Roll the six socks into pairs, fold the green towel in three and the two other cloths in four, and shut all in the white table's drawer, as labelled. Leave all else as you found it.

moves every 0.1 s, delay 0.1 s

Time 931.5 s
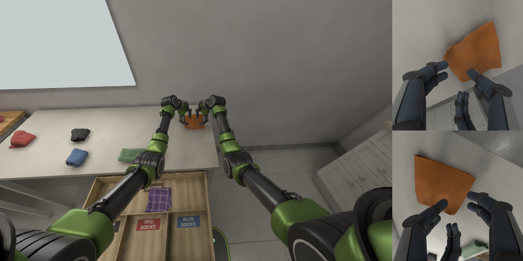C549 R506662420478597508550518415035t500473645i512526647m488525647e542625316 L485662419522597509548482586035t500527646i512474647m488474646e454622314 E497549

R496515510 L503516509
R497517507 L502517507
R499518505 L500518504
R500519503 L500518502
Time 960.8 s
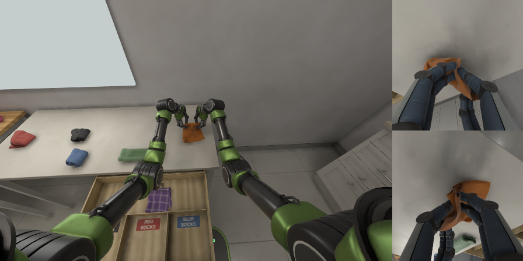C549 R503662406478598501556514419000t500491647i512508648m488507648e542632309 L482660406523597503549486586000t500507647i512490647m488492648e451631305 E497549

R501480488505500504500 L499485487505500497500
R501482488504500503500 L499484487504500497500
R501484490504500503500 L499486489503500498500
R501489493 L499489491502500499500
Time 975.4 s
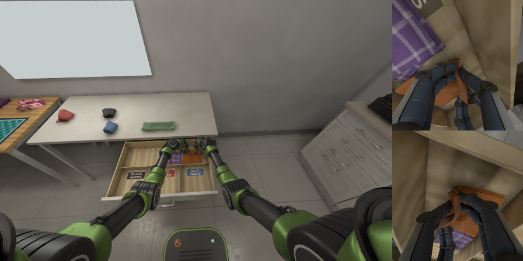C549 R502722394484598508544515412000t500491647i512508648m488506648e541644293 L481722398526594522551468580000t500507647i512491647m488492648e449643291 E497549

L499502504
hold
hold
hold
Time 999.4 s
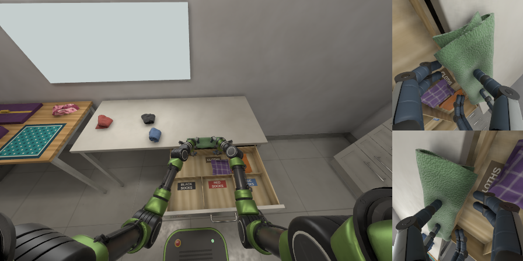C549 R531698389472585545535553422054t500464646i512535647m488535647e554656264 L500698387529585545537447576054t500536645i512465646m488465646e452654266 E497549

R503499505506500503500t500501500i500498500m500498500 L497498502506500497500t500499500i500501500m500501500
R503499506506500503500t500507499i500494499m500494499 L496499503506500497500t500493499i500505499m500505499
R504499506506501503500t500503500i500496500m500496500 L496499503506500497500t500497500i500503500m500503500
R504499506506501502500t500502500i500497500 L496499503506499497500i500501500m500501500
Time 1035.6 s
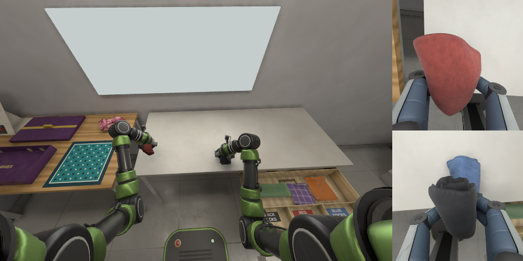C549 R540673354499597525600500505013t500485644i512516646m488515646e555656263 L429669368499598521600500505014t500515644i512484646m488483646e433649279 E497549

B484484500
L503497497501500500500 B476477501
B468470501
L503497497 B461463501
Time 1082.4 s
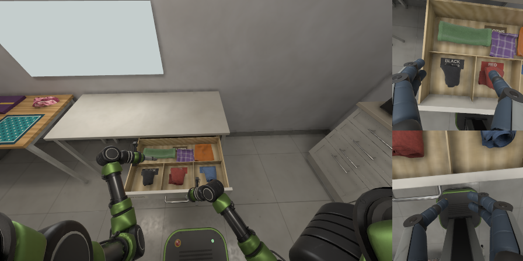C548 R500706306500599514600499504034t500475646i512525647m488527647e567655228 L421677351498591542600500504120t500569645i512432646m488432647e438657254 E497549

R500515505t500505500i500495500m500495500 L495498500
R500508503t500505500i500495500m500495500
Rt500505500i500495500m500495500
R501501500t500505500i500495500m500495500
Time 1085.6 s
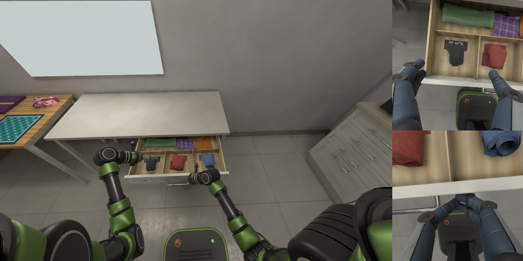C548 R499714337498595532600500504000t500496645i512505646m488505646e557658243 L419677352498590543600500504120t500569645i512432646m488432647e438657254 E497549

R499499529506500500500i500498500
R499499530507500500500
R499499530506500500500
R499499530506500501500
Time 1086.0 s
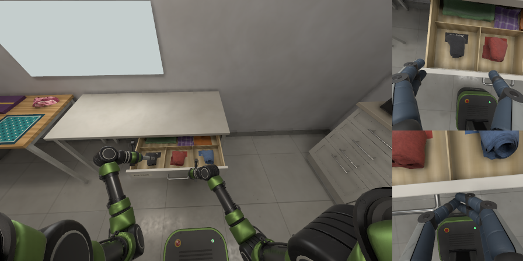C548 R499714347499592538600500504000t500496645i512504646m488505646e553658249 L419677352498590543600500504120t500569645i512432646m488432647e438657254 E497549

R499499530506500501500
R499499530506500501500
R498499530507500500500
R498499529506500500500
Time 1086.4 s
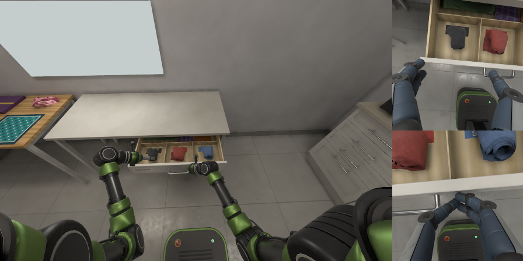C548 R498714356498590543600500504000t500496645i512504646m488505646e552657253 L419677352498590543600500504120t500569645i512432646m488432647e438657254 E497549

R499499529506500500500
R499499529506500500500
R499499530506500501500
R499498530507500501500
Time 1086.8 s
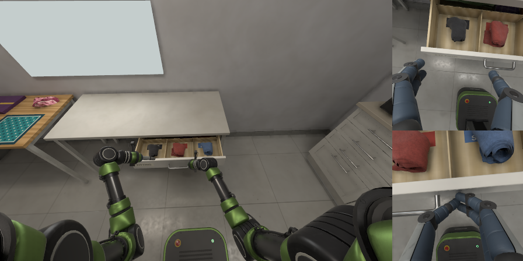C548 R498714365498587548600500504000t500496645i512504646m488505646e549657259 L419677352498590543600500504120t500569645i512432646m488432647e438657254 E497549

R499498530506500501500
R499498530506500500500
R499498530506500500500
R499499530506500500500
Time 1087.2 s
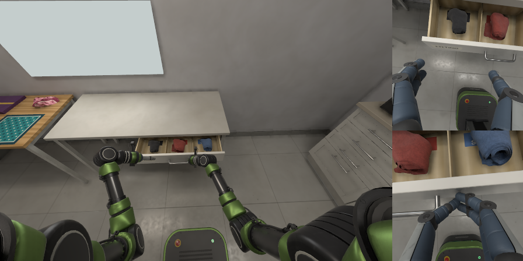C548 R497715374498584554600500504000t500496645i512504646m488505646e547656265 L419677352498590543600500504120t500569645i512432646m488432647e438657254 E497549

R499499530506500500500
R498499530506500501500
R498499530506500501500
R499498530506500501500
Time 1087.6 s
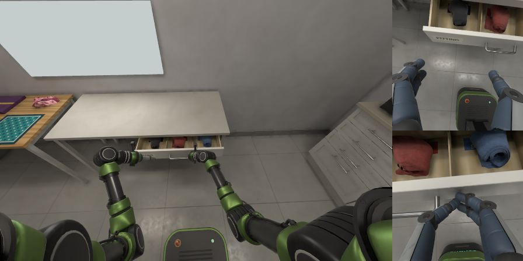C548 R497715385498580560600500504000t500496645i512504646m488505646e545653274 L419677352498590543600500504120t500569645i512432646m488432647e438657254 E497549

R499498530506500500500
R499498530506500500500
R499498530507500500500
R499498530506500500500
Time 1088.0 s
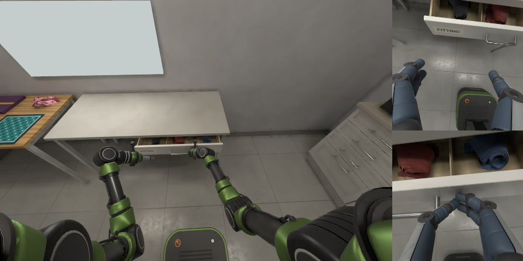C548 R497715393497577564600500504000t500496645i512504646m488505646e543651279 L419677352498590543600500504120t500569645i512432646m488432647e438657254 E497549

R499499528506500500500
R499498526505500500500
R499498522505500501500
R499498519504500501500
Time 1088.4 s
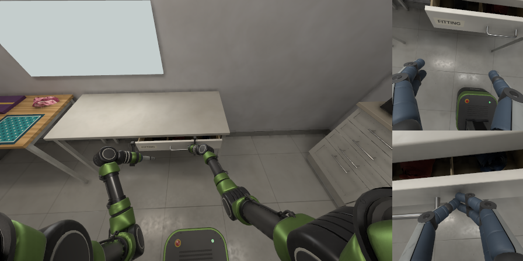C548 R496715403498573568600500504000t500496645i512504646m488505646e541648287 L419677351498590543600500504120t500569645i512432646m488432647e438657254 E497549

R500498515
R500498511502500500500
R500498507
hold
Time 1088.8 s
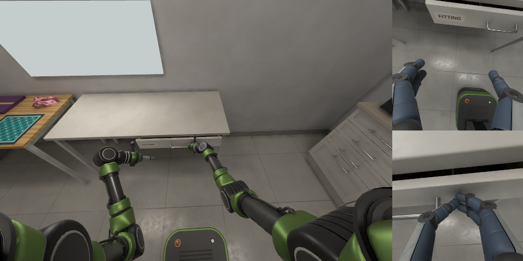C549 R496715408497571571600500504000t500496645i512504646m488505646e540644293 L419677351498590543600500504120t500569645i512432646m488432647e438657254 E497549

R500498502501500500500
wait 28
Rt500501499i500499499
hold
hold
R500498503t500502500i500498500
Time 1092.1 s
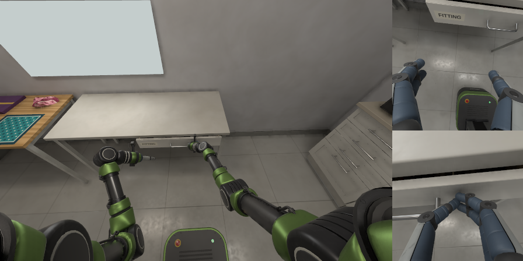C549 R496715409497570571600500504000t500496644i512504646m488505646e540644293 L419677351498590543600500504120t500569645i512432646m488432647e438657254 E497549

R500498505501500500500
R500498508502500500500
R500499509
R500499510t500501499i500499499
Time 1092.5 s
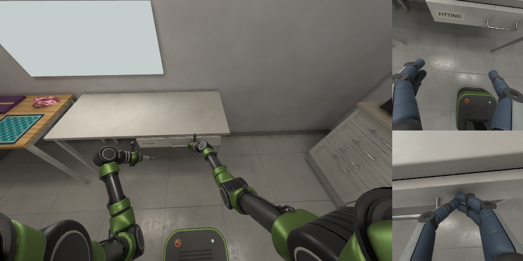C548 R496715410497569572600500504000t500496645i512504646m488505646e539643294 L419677351498590543600500504120t500569645i512432646m488432647e438657254 E497549

R500498509501500500500
R500498509
R500498508t500502499
R500498507i500498500
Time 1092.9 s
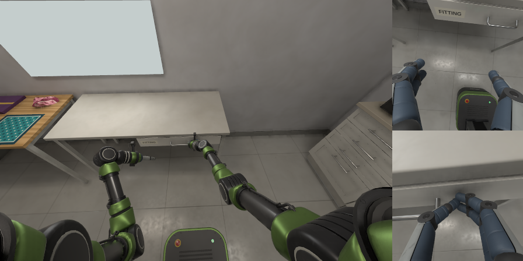C549 R496715413498569573600500504000t500496644i512504646m488505646e538641298 L419677351498590543600500504120t500569645i512432646m488432647e438657254 E497549

R500498506
R500498506
R500498507i500499500
hold
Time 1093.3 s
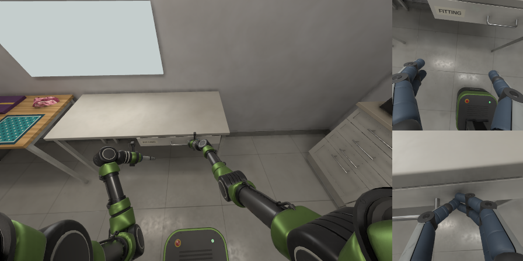C548 R496716415498569573600500504000t500496644i512503645m488505646e538639301 L419677352498590544600500504120t500569645i512432646m488432647e438657255 E497549

Rt500501500
R499497506i500500501
hold
Rt500501499
hold
R499497502t500495502i500506504m500505502
R500496495t500473507i500527508m500529507
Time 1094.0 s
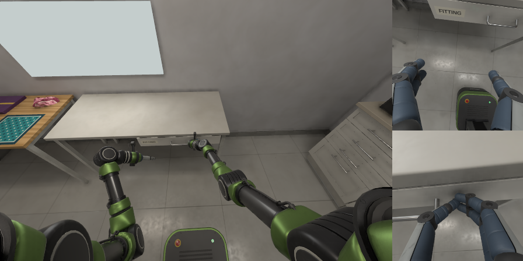C548 R496716415498569573600500504000t500496644i512504644m488505646e538639302 L419677352498590544600500504120t500569645i512432646m488432647e438657255 E497549

R500495486500499500500t500443505i500555507m500551505
R502494475499499500500t500438499i500565502m500558499
R502492468498500501500t500454494i500554496m500543494
R502490463497500500500t500475494i500532492m500526494
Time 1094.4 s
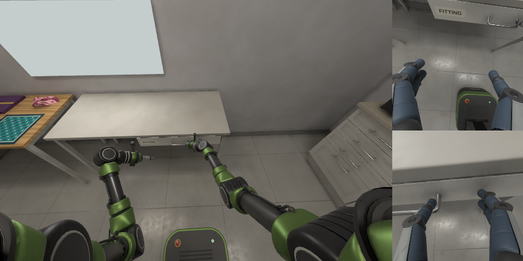C549 R496714409497569572600499504099t500440650i512556652m488556652e539643294 L419677351499590543600500504120t500569645i512432646m488432647e438657253 E497549

R502487463496500500500t500491497i500512496m500512496
R501484465496500500500
R501482467495500500500i500499500
R501480468495500500500
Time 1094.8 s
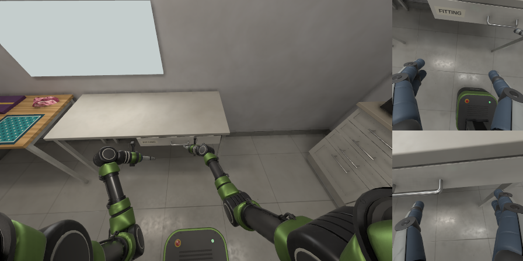C548 R496710398497572569600500504126t500425646i512575646m488574647e543650282 L419677351498590543600500504120t500569645i512432646m488432647e438657254 E497549

R503478469494500500500
R504478469494500500500
R507478469494500500500
R509479470494500499500
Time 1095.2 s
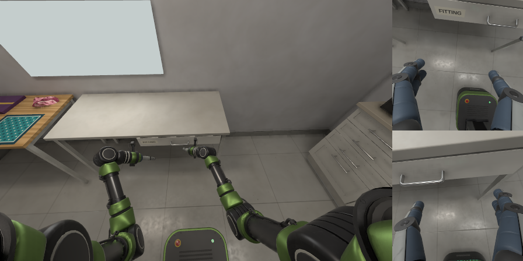C549 R497703388497576564600500505126t500425645i512574647m488574646e545654272 L419677351498590543600500504120t500569645i512432646m488432647e438657254 E497549

R513480471494500499500
R516481472494500499500
R519482474495500500500
R522482475495500500500
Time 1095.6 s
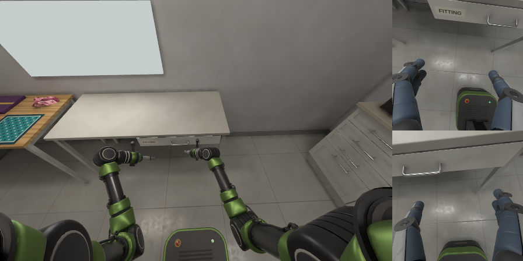C548 R501697378497581559600500505126t500425645i512574647m488574646e548656265 L419677351498590543600500504120t500569645i512432646m488432647e438657254 E497549

R524483476495500500500
R526484477495500500500
R527485479495500500500
R528485480495500499500
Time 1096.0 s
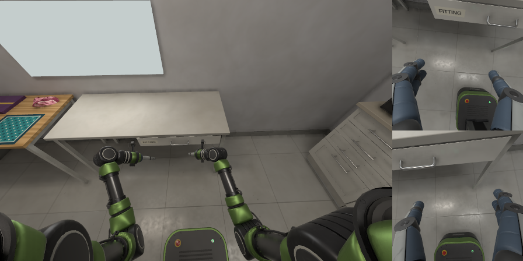C548 R509692370497584555600500505126t500425645i512574647m488574646e551657259 L419677352498590543600500504120t500569645i512432646m488432647e438657254 E497549

R529486482495500499500
R531486483495500499500
R532487484495500500500
R532487485496500500500
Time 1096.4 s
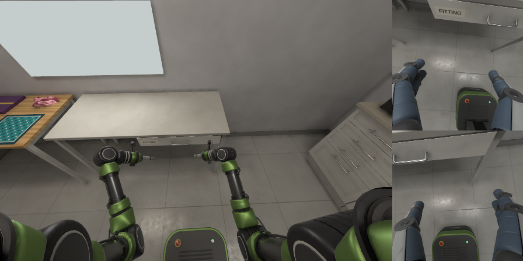C548 R520687363497587549600500505126t500425645i512574647m488574646e553657254 L419677352498590543600500504120t500569645i512432646m488432647e438657254 E497549

R533488486496500500500
R533489487496500499500
R531490489496500499500
R524492491
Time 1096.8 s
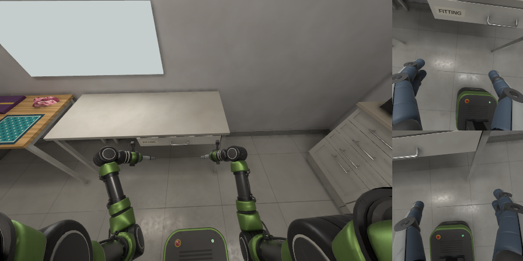C548 R529683360497589546600500505126t500425645i512574647m488574646e554658252 L419677352498590543600500504120t500569645i512432646m488432647e438657254 E497549

R516494494498501500500
hold
hold
hold
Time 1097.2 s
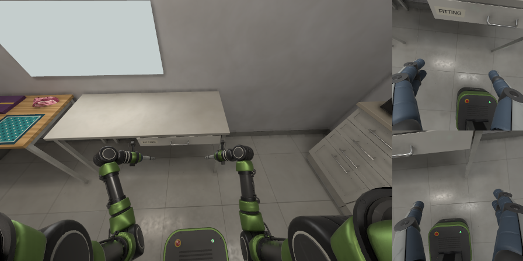C548 R534682358498590544600500505126t500425645i512574647m488574646e554658252 L419677352498590543600500504120t500569645i512432646m488432647e438657254 E497549

hold
hold
hold
hold
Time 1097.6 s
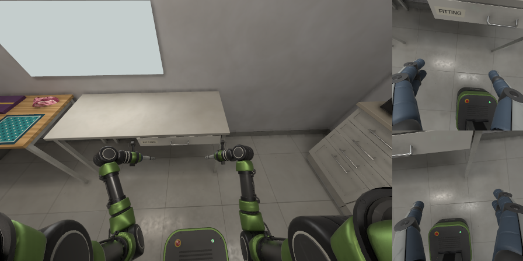C548 R534682358498590544600500504126t500425645i512574647m488574646e554658252 L419677352498590543600500504120t500569645i512432646m488432647e438657254 E497549

hold
hold
hold
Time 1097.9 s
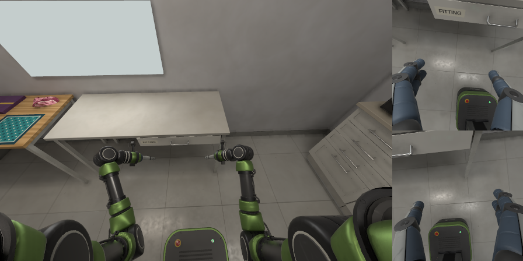C548 R534682358498590544600500504126t500425645i512574647m488574646e554658252 L419677352498590543600500504120t500569645i512432646m488432647e438657254 E497549

hold
hold
hold
hold
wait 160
done
